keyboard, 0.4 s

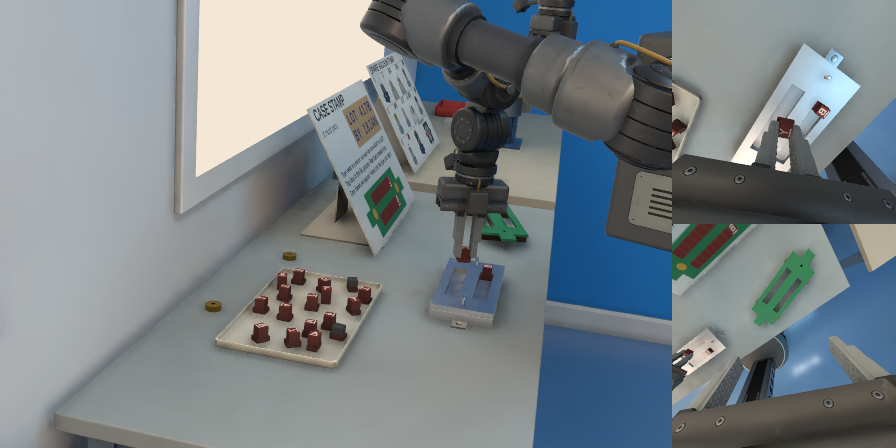R 430 228 1715, 0 100 0, 60 0 80, 110. L 255 482 1384, 0 100 0, 100 0 8, 15. Camera 561, 2 31 95, 100 -7 0

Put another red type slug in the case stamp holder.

L> d32 f21 w5 e15 x5
